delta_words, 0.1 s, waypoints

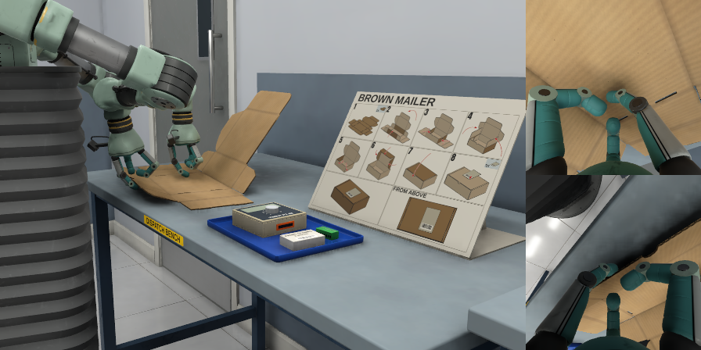R -334 303 1376, 14 98 17, 63 -22 74, 10, tips 0 0 147, 17 10 109, -17 10 108. L -229 312 1560, 3 100 1, -96 3 -28, 11, tips 0 -4 143, 16 -9 108, -16 -10 108. Base. Camera 1125, 0 20 98, 100 0 0

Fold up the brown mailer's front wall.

R right 40 up 40 tipaway 1 ccw 13 tipright 1 open 1t500500500i499500501m500499500 L left 9 down 21 near 2 tipleft 2 open 22t500541514i500501501m500500501 B500500500
